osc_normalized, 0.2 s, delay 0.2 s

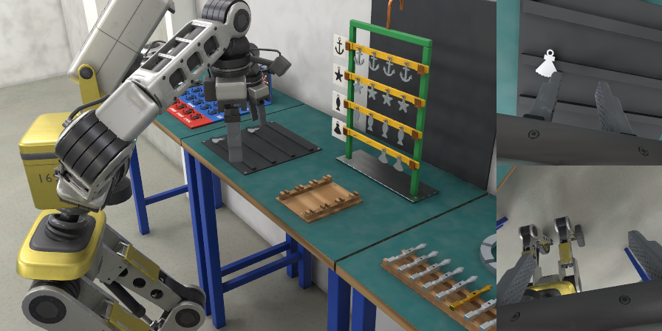R 334 -270 1120, 0 0 -100, 0 -100 0, 110. L 400 456 848, 11 6 -99, 46 -89 0, 41. Base. Camera 346 -1161 1530, 1 89 -46, 100 -4 -5

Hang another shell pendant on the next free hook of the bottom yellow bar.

[0.000, 0.000, 0.000, 0.000, 0.000, 0.000, -1.00, -0.030, 0.037, -0.032, -0.024, 0.031, -0.013, 0.26, 0.000, 0.000, 0.000]
